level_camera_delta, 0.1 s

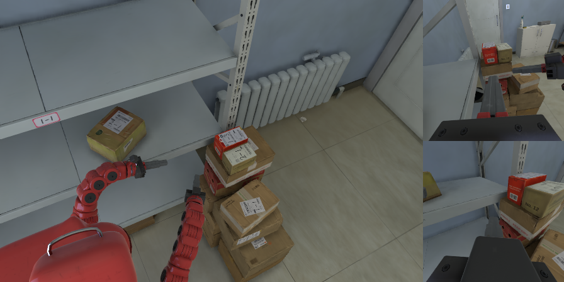R 32 1311 743, 6 30 95, 99 12 -10, 0. L -110 1246 773, 87 28 40, 41 3 -91, 0. Camera 2189, 6 81 58, 100 -7 0

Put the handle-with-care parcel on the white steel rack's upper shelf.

R575520463504508496501 L556545485504509491500
